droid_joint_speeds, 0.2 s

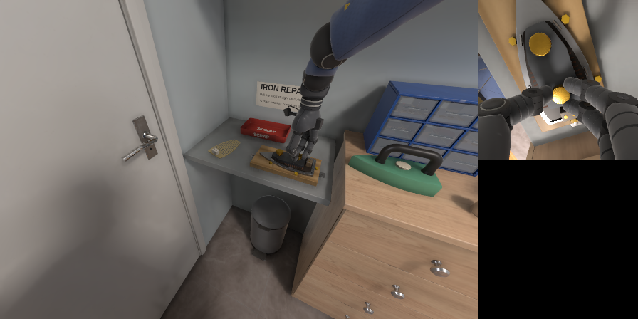R joints 148 7 -147 113 -29 38 -139, 687 -39 926, 0 -1 -100, 83 -55 0, 12, tips 0 -18 176, 15 16 177, -15 17 178. Torso joints 473. Base. Camera 137 22 1302, 75 23 -62, 28 -96 0

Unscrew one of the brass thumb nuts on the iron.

[-0.16, 0.23, 0.35, -0.03, -0.53, -0.04, 0.16, 0.92, 0.000, -0.076, 0.030, 0.000, 0.066, 0.021, 0.000, 0.071, 0.020, -0.003, 0.000, 0.000, 0.00]
